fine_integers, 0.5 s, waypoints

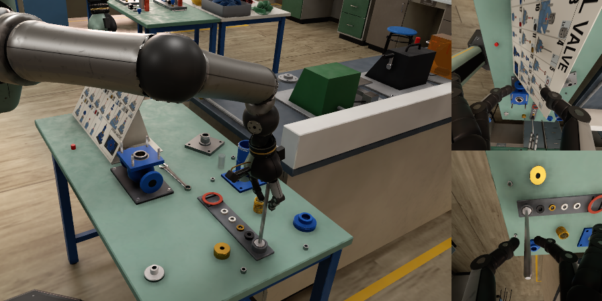R 572 -434 168, 21 -1 -98, 1 100 -1, 24, tips 0 -22 145, 23 102 129, 0 20 147, -23 103 129. L 461 301 302, 1 -26 -97, 100 0 0, 47, tips 0 33 145, 23 -103 129, 0 -32 147, -23 -103 129. Base. Camera -8 -1040 778, 51 70 -50, 83 -56 7
57174,-43434,16775,100,29347,-103,2383,0,-2164,14470,2303,10234,12935,0,1989,14674,-2303,10298,12871,46144,30051,30183,20806,20826,-2650,4706,0,3285,14459,2303,-10270,12887,0,-3190,14655,-2303,-10272,12885,0,0,0

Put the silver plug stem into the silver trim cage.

57232,-43450,14584,88,29319,-94,2443,0,-2206,14481,2303,10222,12946,0,2045,14665,-2303,10238,12886,46146,30060,30179,20800,20822,-2662,4791,0,3253,14471,2303,-10245,12868,0,-3233,14611,-2303,-10247,12866,2,4,4
